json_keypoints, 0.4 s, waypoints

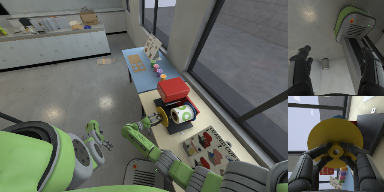R 446 -59 984, 55 -83 -7, -9 2 -100, 17, tips 19 -16 145, 18 17 146, -18 14 145, -18 -14 145. L 213 399 685, -49 -29 -82, 26 -95 18, 126, tips 18 74 147, 18 -74 147, -18 -74 147, -18 74 147. Base. Camera 107 13 1654, 61 9 -78, 14 -99 0
{"right": {"points": [380.1, 40.9, 992.9, 447.6, -59.6, 1002.9, 444.1, -58.6, 965.9], "thumb": [19.4, -16.2, 144.9], "index": [18.4, 17.0, 145.8], "middle": [-18.4, 13.6, 144.9], "ring": [-18.4, -13.9, 144.7]}, "left": {"points": [272.5, 433.6, 783.7, 232.4, 329.5, 698.3, 194.2, 468.1, 672.3], "thumb": [18.4, 74.0, 146.6], "index": [18.4, -74.1, 146.5], "middle": [-18.4, -74.1, 146.5], "ring": [-18.4, 74.0, 146.6]}, "base": [0.0, 0.0, 0.000]}

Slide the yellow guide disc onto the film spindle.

{"right": {"points": [389.4, 13.3, 950.6, 448.5, -91.2, 961.3, 448.4, -91.2, 939.2], "thumb": [17.6, 15.3, 125.4], "index": [22.4, -30.0, 109.8], "middle": [-14.4, -27.4, 116.9], "ring": [-14.4, 26.1, 118.7]}, "left": {"points": [272.6, 433.8, 783.4, 232.5, 329.7, 698.1, 194.1, 468.3, 672.2]}, "base": [-0.1, 0.0, 0.000]}
